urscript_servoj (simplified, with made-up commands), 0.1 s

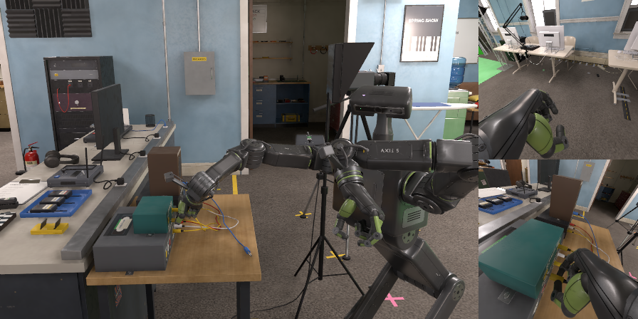R joints 100 20 -110 54 -110 105 -23, 637 -310 949, 38 -21 -90, -49 -87 -1, 0, tips 17 36 106, 18 57 108, 7 45 62, -10 43 56, -22 42 51. L joints 138 43 -122 106 82 -109 161, 492 331 1106, 51 12 -85, 24 -97 1, 12, tips 17 -27 106, 18 -66 108, 6 -43 74, -10 -40 66, -21 -39 59. Torso joints 344. Base. Camera 1103 895 1516, -49 -83 -26, -86 51 -1
right: servoj([1.7533, 0.3426, -1.9219, 0.9390, -1.9229, 1.8291, -0.4037])
right: rq_move(255)
right: set_thumb([0.017, 0.036, 0.106])
right: set_index([0.018, 0.057, 0.108])
right: set_middle([0.007, 0.045, 0.062])
right: set_ring([-0.010, 0.043, 0.056])
right: set_little([-0.022, 0.042, 0.051])
left: servoj([2.4126, 0.7489, -2.1273, 1.8484, 1.4300, -1.8993, 2.8132])
left: rq_move(222)
left: set_thumb([0.017, -0.027, 0.106])
left: set_index([0.018, -0.066, 0.108])
left: set_middle([0.006, -0.043, 0.074])
left: set_ring([-0.010, -0.040, 0.066])
left: set_little([-0.021, -0.039, 0.059])
set_torso([0.344])
set_base([0.000, 0.000, 0.0000])

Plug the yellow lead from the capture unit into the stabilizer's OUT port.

right: servoj([1.7522, 0.3437, -1.9336, 0.9517, -1.9531, 1.8063, -0.3656])
right: set_thumb([0.021, 0.062, 0.086])
right: set_index([0.025, 0.032, 0.087])
left: servoj([2.4120, 0.7480, -2.1273, 1.8473, 1.4300, -1.8990, 2.8129])
left: rq_move(223)
left: set_ring([-0.010, -0.040, 0.065])
set_base([0.000, 0.000, -0.0002])
